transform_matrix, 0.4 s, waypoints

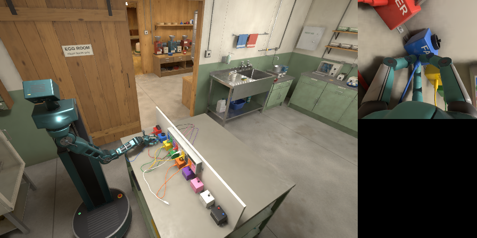R -54 641 891, 1 95 -33, 87 15 47, 7, tips 0 -11 151, 12 7 150, -10 6 151. Base. Camera 1079 210 1943, -71 42 -56, 49 87 3
matrix: -0.498 0.867 0.012 -0.054 0.288 0.153 0.945 0.641 0.818 0.474 -0.325 0.891; gripper: 0.007; thumb: 0.000 -0.011 0.151; index: 0.012 0.007 0.150; middle: -0.010 0.006 0.151
base: 0.000 0.000 0.000

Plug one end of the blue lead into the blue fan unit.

matrix: -0.498 0.867 0.011 -0.054 0.287 0.153 0.945 0.647 0.818 0.474 -0.325 0.890; gripper: 0.019; thumb: 0.000 0.013 0.135; index: -0.018 -0.011 0.124; middle: 0.020 -0.011 0.126
